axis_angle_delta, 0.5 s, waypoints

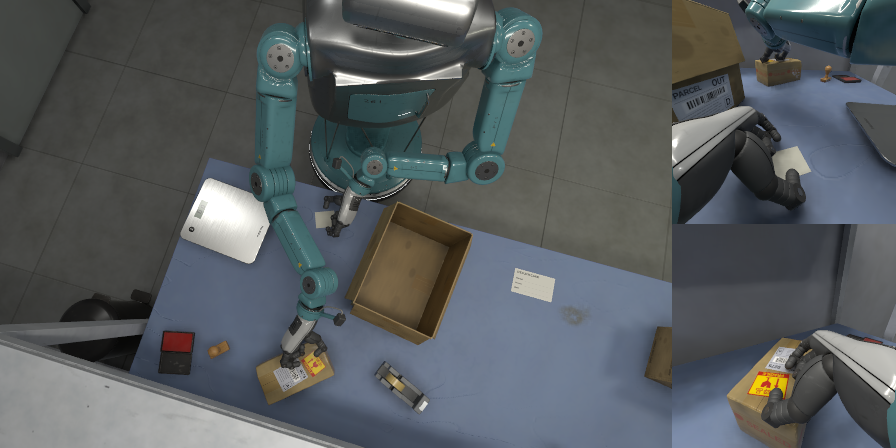R 782 -246 87, 68 23 -70, 41 -91 10, 23, tips 18 19 107, 17 71 107, 7 44 74. L 403 -181 15, 2 -67 -74, -100 -2 0, 32, tips 16 -15 108, 15 -80 109, 6 -44 74. Camera 665 -159 1128, -21 1 -98, 7 100 -1

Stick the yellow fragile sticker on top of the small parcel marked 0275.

right position: 0.7 0.5 0.5; rotation: 0.72 0.48 0.51 4.3; gripper: 2.2; thumb: -0.3 0.1 0.0; index: 0.0 0.0 0.0; middle: 0.0 0.0 0.0
left position: 0.0 0.0 0.0; gripper: 3.2; thumb: 0.0 0.0 0.0; index: 0.0 0.0 0.0; middle: 0.0 0.0 0.0
